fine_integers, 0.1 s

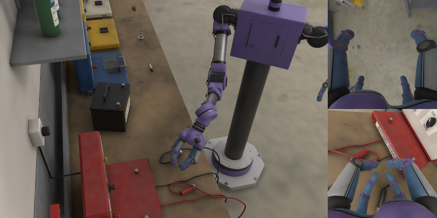R 880 -209 93, 73 -21 -65, -43 -88 -19, 37, tips 0 -29 179, 29 0 179, 0 28 179, -29 0 179. L 474 416 384, 55 20 -81, 10 -98 -18, 195, tips 0 110 179, 110 0 179, 0 -110 179, -110 0 179. Camera 1775 34 1355, -67 -24 -70, -37 93 3
88021,-20942,9269,27413,-7497,13010,3722,0,-2855,17915,2864,-30,17885,1,2827,17881,-2868,-26,17886,47449,41639,38434,-28135,-616,-8640,19540,0,10979,17881,10987,-1,17877,2,-10987,17877,-10987,-1,17877

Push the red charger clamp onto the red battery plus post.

86941,-17998,7868,29126,-10072,12109,3740,0,-2841,17909,2924,-11,17845,0,2831,17850,-2829,-11,17846,47442,41639,38439,-28134,-614,-8643,19540,0,10979,17881,10987,-1,17877,2,-10987,17877,-10987,-1,17877
